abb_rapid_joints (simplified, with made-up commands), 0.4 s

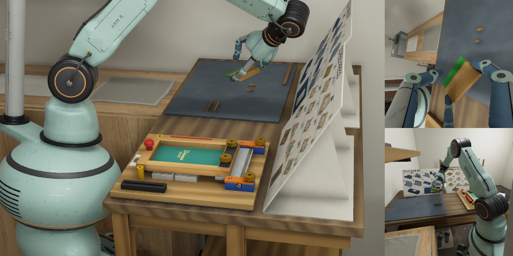R joints 44 30 83 41 97 34, 404 -194 149, 5 75 -66, 4 -66 -75, 76, tips 0 -21 147, 51 29 148, -51 29 148. Torso joints 200. Base. Camera -911 -1355 766, 63 65 -42, 71 -70 -3
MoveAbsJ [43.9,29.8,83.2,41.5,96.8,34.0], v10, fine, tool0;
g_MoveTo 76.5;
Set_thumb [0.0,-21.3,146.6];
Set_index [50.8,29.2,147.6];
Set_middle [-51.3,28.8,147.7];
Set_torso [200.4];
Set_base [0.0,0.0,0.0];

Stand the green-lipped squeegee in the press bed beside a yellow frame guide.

MoveAbsJ [55.6,19.7,98.4,37.2,93.0,-2.0], v300, fine, tool0;
g_MoveTo 61.6;
Set_index [44.2,28.1,147.7];
Set_middle [-45.1,27.7,148.4];
Set_base [0.1,-0.1,0.0];
